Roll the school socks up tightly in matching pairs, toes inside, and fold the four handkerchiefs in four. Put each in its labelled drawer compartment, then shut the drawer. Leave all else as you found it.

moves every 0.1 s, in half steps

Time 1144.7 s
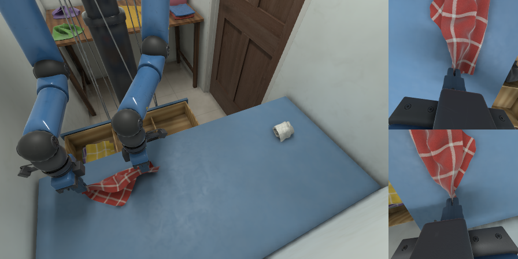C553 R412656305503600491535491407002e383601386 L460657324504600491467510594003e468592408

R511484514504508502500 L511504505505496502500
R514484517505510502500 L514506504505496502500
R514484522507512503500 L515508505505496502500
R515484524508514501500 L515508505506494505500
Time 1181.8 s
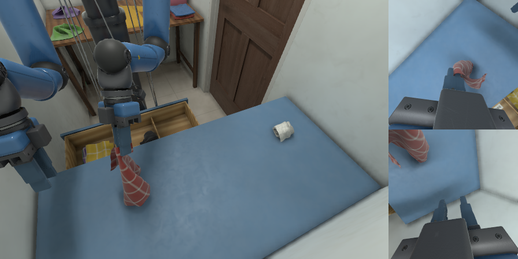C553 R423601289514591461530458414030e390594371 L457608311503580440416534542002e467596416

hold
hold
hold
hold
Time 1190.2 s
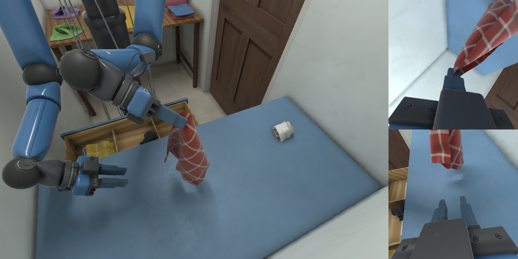C553 R451638308578559520532491406030e385596373 L496589321582556491473553580002e463586399

hold
hold
hold
hold
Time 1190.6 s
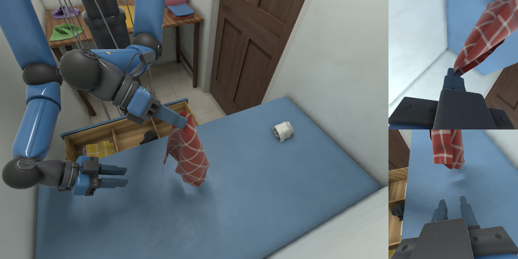C553 R451638308578559520532491406030e385596373 L496589321582556491473553580002e463586399

hold
hold
R500498500503500499500 L500500500500504500500
R501498503 L500500500500506500500
R501496503503500497500 L499498497500510500500
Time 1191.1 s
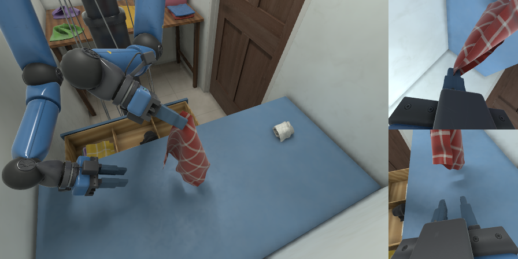C553 R451638308579558521532492405030e385596372 L496589321582557488475553581002e463587400

R502496505506498496500 L497498497500514500500
R502496505507498494500 L497498497500516500500
R503496503507500494500 L500500496500516500500
R503496503507500494500 L501500494498518499500
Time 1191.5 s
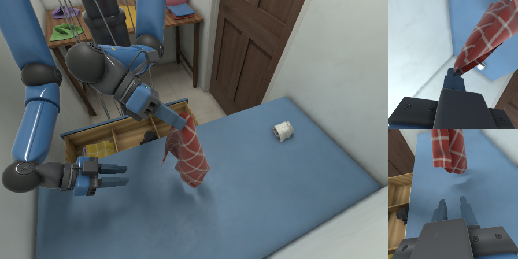C553 R452637309581554525532496405030e385595371 L496589320579557478485553583002e463589403

R504496506507500494500 L498498495498518499500
R504496506509500495500 L497498497500518500500
R504496506509500495500 L498498495500518500500
R505496504507500494500 L500500496500516500500
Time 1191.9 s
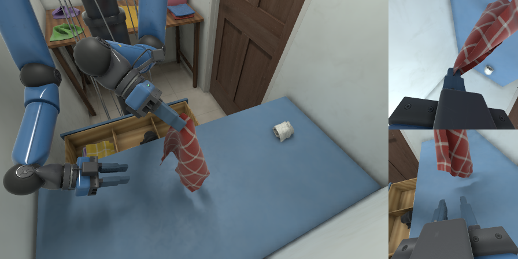C553 R453636310583549528532500405030e385595370 L495589319576557467497553584002e464592407

R505498504507498494500 L498502495500516500500
R505496504507498494500 L498500495501518498500
R505496504507500494500 L498500495501518498500
R505496504507500494500 L500500496500518500500
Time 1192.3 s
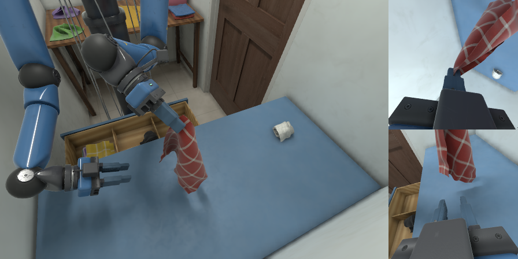C553 R454636311585543531532504405030e385594369 L495589317571556458508553584002e466594411

R505496504509500495500 L500500496500518500500
R506496505509500495500 L498498495500518500500
R506498505507500494500 L498498495500518500500
R506498505507498494500 L498500495500518500500
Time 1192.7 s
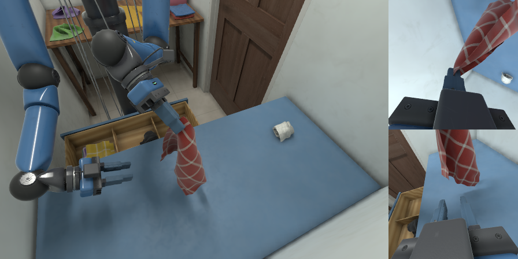C553 R455635312586538533533508406030e385593368 L494589316565557450518553583002e467595415

R506496505507498494500 L498500495498518499500
R507496503507500494500 L498500495498516499500
R507498503507500494500 L498500495500516500500
R507498503507500494500 L498498495500518500500
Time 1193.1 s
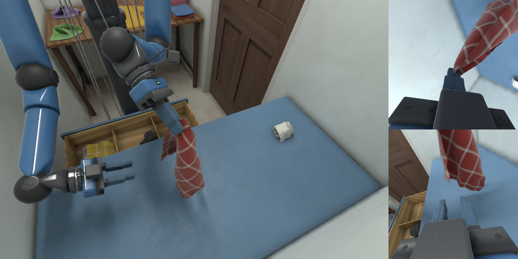C553 R457635313587533536534511407030e386592366 L494589315558556441529553580002e469597418

R507498503509500495500 L500498496500518500500
R507498503508500497500 L500500496500518500500
R509496504506500496500 L498500495500518500500
R509496504507500494500 L498500495500518500500
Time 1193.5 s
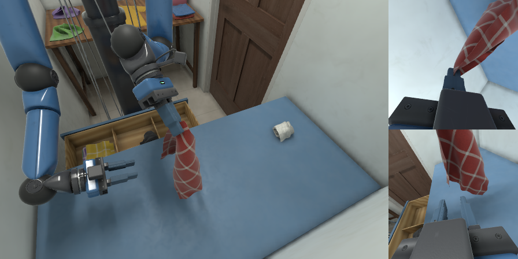C553 R459634313589527538535516408030e387591364 L494589314549556433541553574002e471598420

R509498504507500494500 L498498495500518500500
R509498504507500494500 L497500497500518500500
R511498505507498494500 L498500495500518500500
R511498505507498494500 L498498495500518500500
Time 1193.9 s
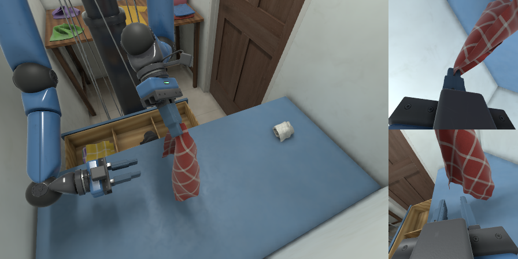C553 R461634314589520540536520409030e388590362 L493589313539557427550553568002e472599422

R511498505507500494500 L498498495500518500500
R511498505509500495500 L498500495500518500500
R511496505509500495500 L498500495497518501500
R513496506507500494500 L500500496497516501500
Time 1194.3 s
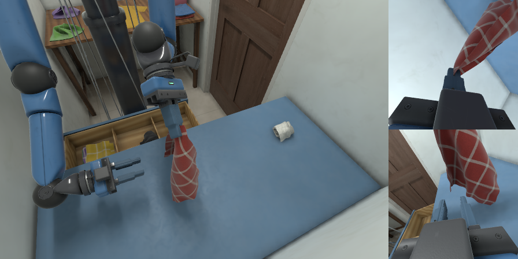C553 R464633315590514541537524410030e390588359 L493589311529556422559554561002e474599424

R513498506507500494500 L497500497500516500500
R514498504506500496500 L498498495500518500500
R512498503506500496500 L498498495500518500500
R511498505507500494500 L500498496500516500500
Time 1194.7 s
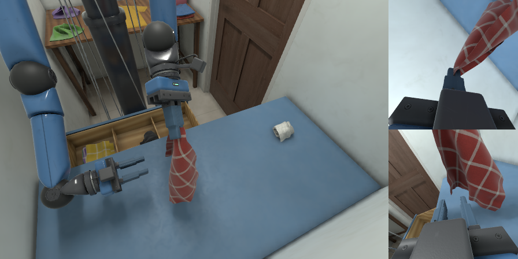C553 R466633316591509542538527412030e392585356 L492589310518556420566553553002e476599424

R511498505506498496500 L499498497500514500500
R510498502505498498500 L499498497500512500500
R506498501503500497500 L499500497498508499500
hold
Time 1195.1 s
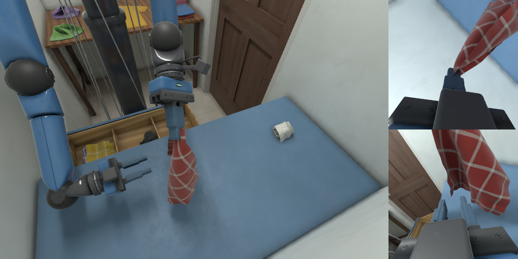C553 R468633317590505542539529413030e394582352 L492589309512556418570554547002e477599424

hold
L499498502
R499500502
hold
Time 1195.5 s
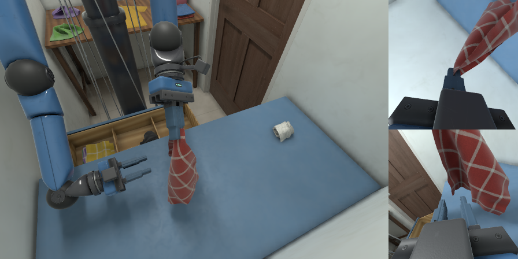C553 R468633317590505542539529413030e394582352 L492589310512556418570554547002e477600425

hold
hold
hold
hold
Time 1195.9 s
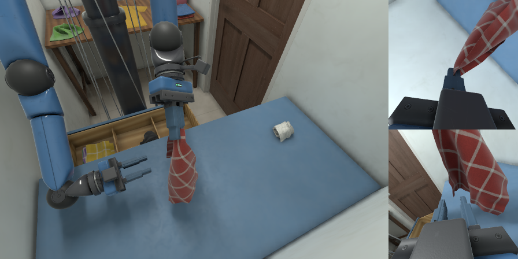C553 R468633317590505542539529413030e394582352 L492589310513556418570554547002e477600425

hold
hold
hold
hold
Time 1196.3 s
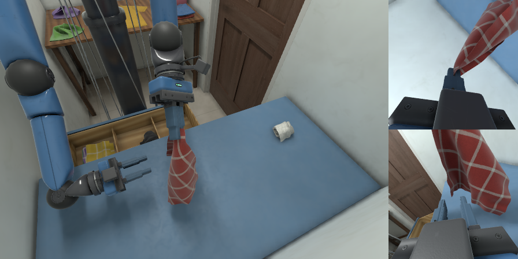C553 R468633317590505542539529413030e394582352 L492589310513556418570554547002e477600425

hold
hold
hold
hold
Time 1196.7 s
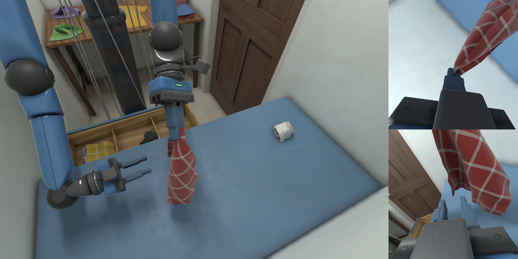C553 R468633317590505542539529413030e394582352 L492589310513556418570554547002e477600425

hold
hold
hold
hold
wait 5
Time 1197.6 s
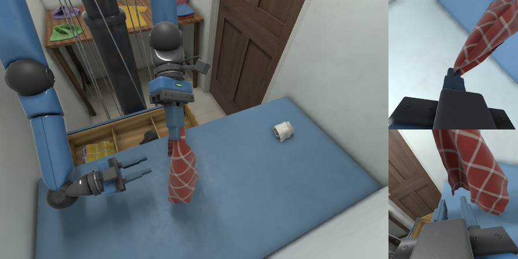C553 R468633317590505542539529413030e394582352 L492589310513556418570554547002e477600425

hold
hold
hold
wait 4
R505500502
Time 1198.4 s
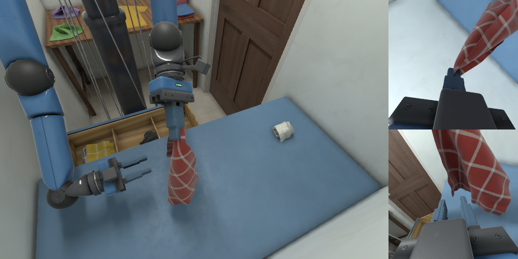C553 R468633317591505542539529413030e394582352 L492589310513556418570554547002e477600425

R510500507
R515500511
R519500515
R526500516
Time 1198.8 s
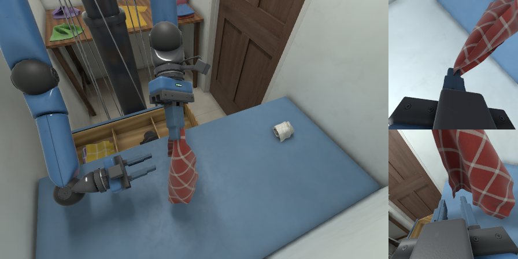C553 R472633320590505542539529413030e395583355 L492589310513556418570554547002e477600425

R528502517
R528502515
R527502512
R527502512
